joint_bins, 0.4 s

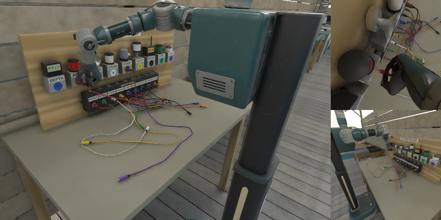R joints 96 1 -113 65 -94 72 -11, 654 100 203, 36 47 -81, -1 -86 -51, 0, tips 19 36 106, 19 56 108, 7 45 62, -10 44 55, -22 42 50. Torso joints 757. Base. Camera -169 574 557, 53 -71 -46, -78 -62 5

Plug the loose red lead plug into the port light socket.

127 126 128 121 129 128 123 0 129 134 122 129 124 122 128 128 129 128 128 128 128 128 128 128 128 128 128
